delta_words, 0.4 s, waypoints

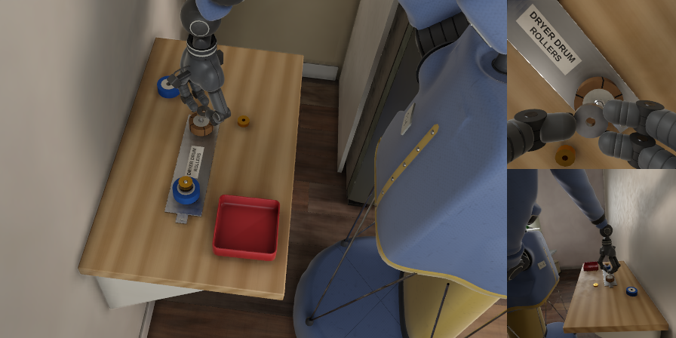R -61 889 799, 0 100 0, -64 0 77, 20, tips 0 -25 159, 15 19 161, -15 17 160. Base. Camera 968, 5 81 58, 100 -6 0

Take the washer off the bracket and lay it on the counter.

R right 69 down 7 near 45 cw 12 close 15t500504498i500494497m500496498
